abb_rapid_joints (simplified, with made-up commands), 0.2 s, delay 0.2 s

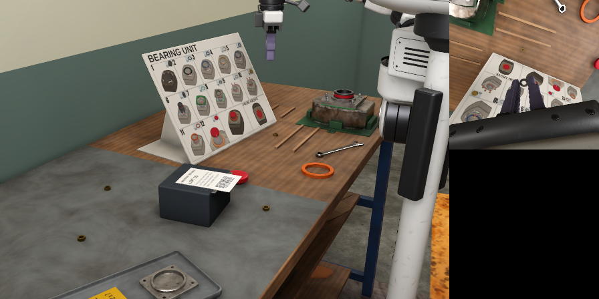R joints 61 117 -79 88 -63 100 160, 738 -102 1086, 0 0 -100, -79 61 0, 15. Torso joints 580. Base. Camera -245 845 1360, 72 -58 -38, -63 -78 0
MoveAbsJ [61.3,116.6,-78.9,88.3,-63.1,100.5,159.9], v10, fine, tool0;
g_MoveTo 14.9;
Set_torso [579.5];
Set_base [0.0,0.0,0.0];

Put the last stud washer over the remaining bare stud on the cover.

MoveAbsJ [67.6,114.6,-80.9,81.3,-66.8,101.7,155.6], v300, fine, tool0;
g_MoveTo 11.1;
Set_base [-0.1,-0.2,0.0];
